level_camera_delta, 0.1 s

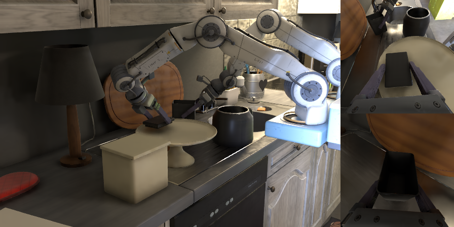R 61 454 1621, -76 64 10, 13 0 99, 70. L -46 373 1265, 41 70 59, 82 0 -57, 69. Camera 521, 0 27 96, 100 1 0

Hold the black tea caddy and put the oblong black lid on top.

R513488492500482500493 L527480543500511500493
